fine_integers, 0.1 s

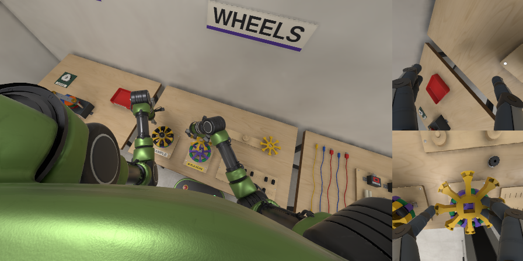R 390 93 156, 1 0 -100, -10 -100 0, 80, tips 0 -49 145, 12 48 146, -12 48 146. L 489 405 147, 51 23 -83, -75 -34 -56, 126, tips 0 75 145, 12 -74 147, -12 -74 147. Base. Camera 90 18 963, 39 11 -92, 27 -96 0
38976,9300,15641,-31351,1546,-151,7985,0,-4867,14517,1152,4820,14637,-1152,4836,14638,48853,40494,14655,-21908,14148,-4348,12610,0,7517,14544,1151,-7408,14653,-1151,-7408,14653,0,0,0

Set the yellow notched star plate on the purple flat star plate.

34491,8177,14594,-31381,1536,-30,6530,0,-3398,14432,1152,3534,14627,-1152,3550,14630,48817,40478,14669,-21902,14146,-4343,12610,0,7520,14542,1152,-7410,14652,-1151,-7410,14652,5,2,0
